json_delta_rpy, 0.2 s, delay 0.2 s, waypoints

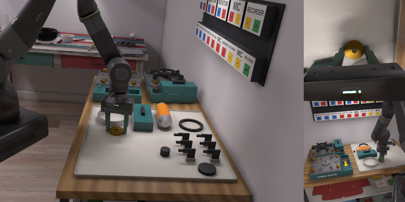R 284 -339 18, 0 0 -100, -36 93 0, 53. Base. Camera -517 -817 532, 85 37 -39, 43 -90 10

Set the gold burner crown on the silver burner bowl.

{"arm": {"position": {"x": 0.0, "y": 0.0, "z": 10.0}, "rotation": {"roll": 0.2, "pitch": -0.2, "yaw": 0.0}, "grip": 0.39}}
